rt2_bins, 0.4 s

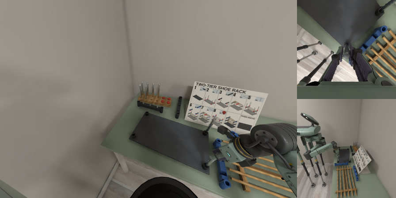R 500 -188 156, 16 14 -98, 65 -76 0, 18. Base. Camera 236 29 624, 72 26 -64, 34 -94 0

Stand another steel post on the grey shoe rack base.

0 128 128 128 128 127 128 179 128 128 128
